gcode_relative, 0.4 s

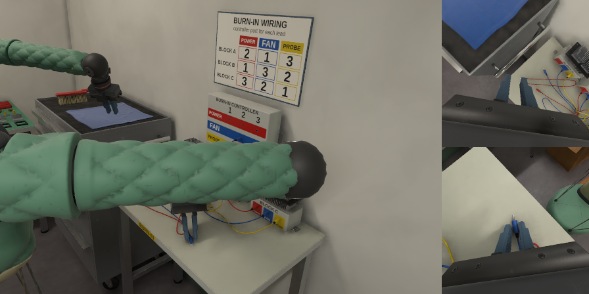R 580 -141 817, -25 -50 -83, -89 45 0, 17. L 590 407 1090, 35 25 -91, 57 -82 0, 21. Base. Camera 69 -782 1476, 64 66 -39, 74 -67 6

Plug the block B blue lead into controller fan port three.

T1 G91 G1 X-1.4 Y-2.0 Z5.3 A-0.1 B0.1 C0.0 S0.0
